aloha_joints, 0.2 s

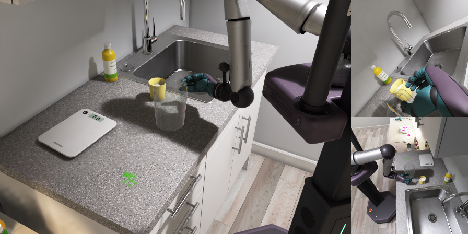R joints -34 75 14 123 14 -96 70, 400 327 1016, 41 86 -29, 90 -43 0, 31, tips 15 24 124, 21 70 126, 4 70 126, -12 71 122, -27 73 109. Torso joints 882. Camera -606 659 1642, 78 -23 -59, -28 -96 1
[-0.598, 1.305, 0.250, 2.138, 0.248, -1.673, 1.221, 0.32, 0.015, 0.024, 0.124, 0.021, 0.070, 0.126, 0.004, 0.070, 0.126, -0.012, 0.071, 0.122, -0.027, 0.073, 0.109, 0.882]

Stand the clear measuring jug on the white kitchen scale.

[-0.597, 1.303, 0.251, 2.146, 0.248, -1.679, 1.222, 0.33, 0.015, 0.024, 0.124, 0.021, 0.071, 0.125, 0.004, 0.071, 0.125, -0.012, 0.071, 0.122, -0.027, 0.073, 0.109, 0.882]
